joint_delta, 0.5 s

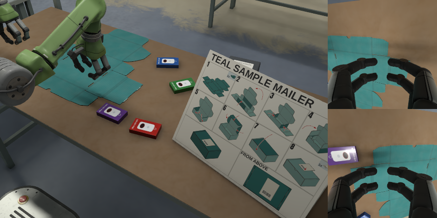R joints 3 -34 84 61 137 145 35, 438 -153 896, 0 24 -97, 0 97 24, 19, tips 18 -18 131, 18 18 130, -18 18 130, -18 -18 130. L joints 12 -30 82 60 80 -153 -32, 439 217 896, -1 -25 -97, 0 97 -25, 20, tips 18 18 131, 18 -18 131, -18 -18 131, -18 18 131. Torso joints 694. Base. Camera -149 -821 1494, 63 40 -67, 53 -85 0

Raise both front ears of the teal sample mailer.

R498501499500500500502499t500500499i500500500m500500500r500500500 L502502498499500500498500t500500499i500500500m500500500r500500500 B503512503
